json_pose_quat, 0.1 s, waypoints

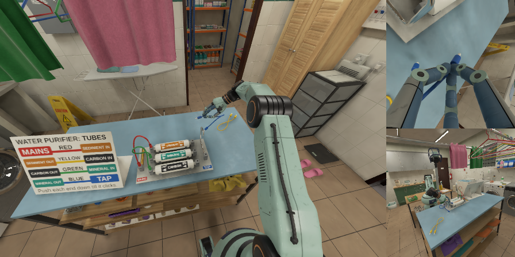R 649 -5 162, 9 72 -68, 85 30 43, 0, tips 0 -7 147, 3 3 147, -8 6 147. Base. Head -12 46. Camera 50 194 687, 68 -14 -72, -20 -98 0
{"arm": {"position": [0.649, -0.005, 0.162], "rotation": [0.160, -0.466, -0.791, -0.363], "gripper": 0.000, "thumb": [0.000, -0.007, 0.147], "index": [0.003, 0.003, 0.147], "middle": [-0.008, 0.006, 0.147]}, "base": [0.000, 0.000, 0.000], "head": [-0.201, 0.800]}

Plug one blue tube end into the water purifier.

{"arm": {"gripper": 0.012, "thumb": [0.000, 0.010, 0.137], "index": [-0.016, -0.009, 0.131], "middle": [0.012, -0.007, 0.133]}, "base": [0.000, -0.001, 0.000], "head": [-0.197, 0.800]}
